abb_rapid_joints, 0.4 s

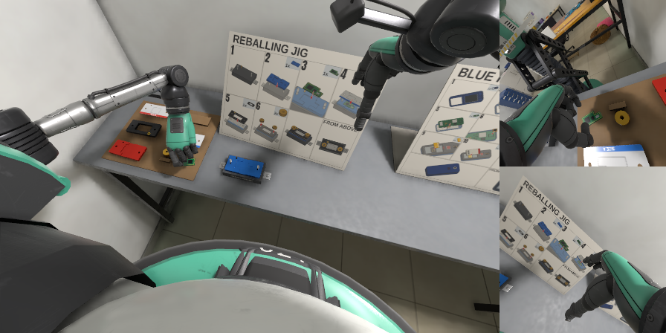R joints 67 45 -57 130 -131 102 -111, 418 -100 298, 0 0 -100, 100 0 0, 96, tips 15 -12 123, 21 106 124, 4 106 125, -13 107 122, -28 104 102. L joints 44 51 -58 82 88 -107 -136, 364 301 41, -1 0 -100, 96 29 -1, 21, tips 16 -21 106, 17 -71 107, 6 -43 74, -9 -41 66, -22 -39 59. Torso joints 348. Base. Camera 81 17 568, 48 13 -86, 25 -97 -1
T_ROB_R: MoveAbsJ [67.3,45.0,-57.4,130.5,-131.4,101.5,-111.5], vmax, fine, tool0;
T_ROB_R: g_MoveTo 96.0;
T_ROB_R: Set_thumb [14.9,-12.0,123.1];
T_ROB_R: Set_index [21.1,105.6,124.2];
T_ROB_R: Set_middle [3.9,106.3,125.3];
T_ROB_R: Set_ring [-12.5,106.7,121.6];
T_ROB_R: Set_little [-28.2,104.3,102.2];
T_ROB_L: MoveAbsJ [44.4,50.6,-57.8,81.9,88.2,-106.9,-135.8], vmax, fine, tool0;
T_ROB_L: g_MoveTo 21.0;
T_ROB_L: Set_thumb [16.2,-21.3,106.0];
T_ROB_L: Set_index [16.8,-71.2,106.9];
T_ROB_L: Set_middle [6.5,-43.4,73.7];
T_ROB_L: Set_ring [-9.5,-40.6,65.8];
T_ROB_L: Set_little [-21.5,-39.0,59.3];
Set_torso [347.6];
Set_base [0.0,0.0,0.0];

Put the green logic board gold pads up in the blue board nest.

T_ROB_R: MoveAbsJ [67.3,45.0,-57.4,130.5,-131.4,101.5,-111.4], vmax, fine, tool0;
T_ROB_L: MoveAbsJ [42.7,47.4,-59.3,76.3,85.2,-103.5,-139.2], vmax, fine, tool0;
T_ROB_L: g_MoveTo 21.3;
T_ROB_L: Set_thumb [17.2,-21.0,106.2];
T_ROB_L: Set_index [16.3,-72.3,107.2];
T_ROB_L: Set_middle [6.5,-44.0,74.5];
T_ROB_L: Set_ring [-10.4,-40.6,65.6];
T_ROB_L: Set_little [-20.5,-38.9,59.3];
